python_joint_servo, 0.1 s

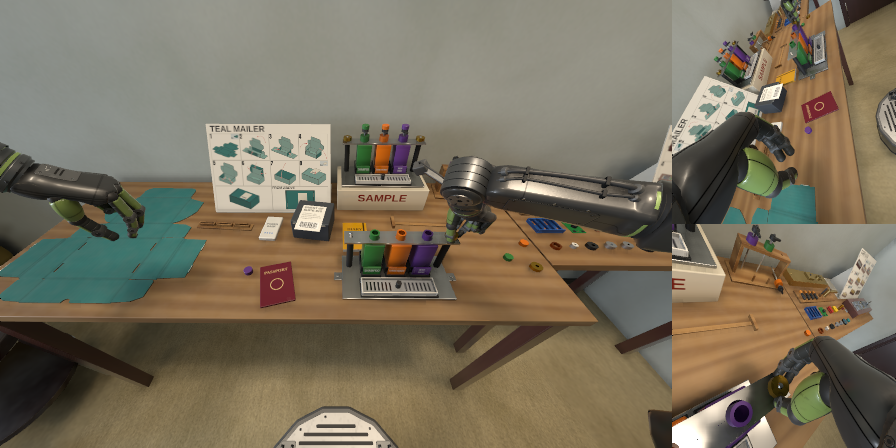R joints 103 51 -104 111 63 -99 114, 491 -289 138, 1 1 -100, 56 -83 0, 18, tips 9 30 124, 24 63 126, 7 63 125, -10 42 56, -22 41 52. L joints 97 84 -75 95 121 -86 -46, 398 399 238, 0 0 -100, -47 88 0, 14, tips 15 -32 124, 23 -61 126, 7 -61 125, -10 -40 66, -21 -39 59. Torso joints 358. Base. Head 0 43. Camera 103 1 532, 73 0 -68, 0 -100 0
right.servo_j([1.806, 0.884, -1.809, 1.938, 1.100, -1.731, 1.991])
right.gripper.move(0.018)
right.move_thumb(0.009, 0.030, 0.124)
right.move_index(0.024, 0.063, 0.126)
right.move_middle(0.007, 0.063, 0.125)
right.move_ring(-0.010, 0.042, 0.056)
right.move_little(-0.022, 0.041, 0.052)
left.servo_j([1.687, 1.471, -1.314, 1.662, 2.104, -1.497, -0.806])
left.gripper.move(0.014)
left.move_thumb(0.015, -0.032, 0.124)
left.move_index(0.023, -0.061, 0.126)
left.move_middle(0.007, -0.061, 0.125)
left.move_ring(-0.010, -0.040, 0.066)
left.move_little(-0.021, -0.039, 0.059)
torso.move(0.358)
base.move(0.000, 0.000, 0.000)
head.move(0.000, 0.749)

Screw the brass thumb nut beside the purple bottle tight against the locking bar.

right.servo_j([1.806, 0.806, -1.814, 1.853, 1.175, -1.832, 2.147])
right.gripper.move(0.003)
right.move_thumb(0.022, 0.058, 0.113)
right.move_index(0.021, 0.049, 0.121)
right.move_middle(0.006, 0.052, 0.119)
right.move_ring(-0.010, 0.043, 0.055)
right.move_little(-0.021, 0.041, 0.051)
left.servo_j([1.689, 1.469, -1.312, 1.659, 2.105, -1.501, -0.804])
left.move_index(0.023, -0.062, 0.125)
left.move_middle(0.006, -0.061, 0.124)
torso.move(0.356)
head.move(0.002, 0.749)
